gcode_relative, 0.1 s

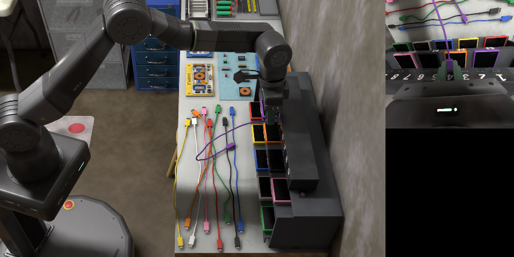R 691 273 199, 11 -7 -99, -32 94 -10, 15. Camera 757 -610 1158, -21 62 -76, 95 32 0

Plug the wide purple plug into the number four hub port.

G91 G1 X3.1 Y1.2 Z0.2 A0.0 B0.0 C0.0 S0.3
